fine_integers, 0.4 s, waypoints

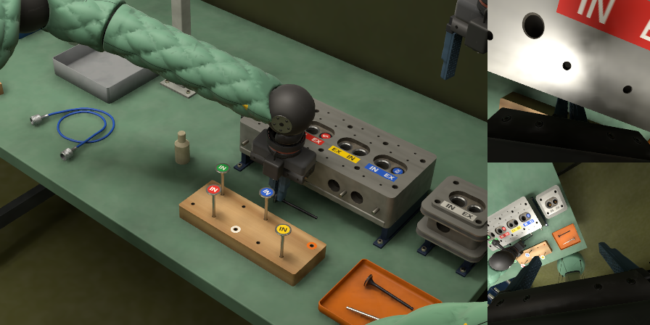R 871 -158 425, 0 0 -100, 0 -100 0, 110. L 817 184 29, 3 12 -99, 33 -94 -10, 5. Camera 31 -675 1040, 49 60 -63, 78 -62 2
87083,-15819,42480,31405,-13,-31,11000,81681,18416,2919,-29898,-4991,-767,544

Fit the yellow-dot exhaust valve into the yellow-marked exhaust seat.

87014,-15734,42545,31401,-10,-32,11000,80419,23897,2865,-29867,-4977,-748,565
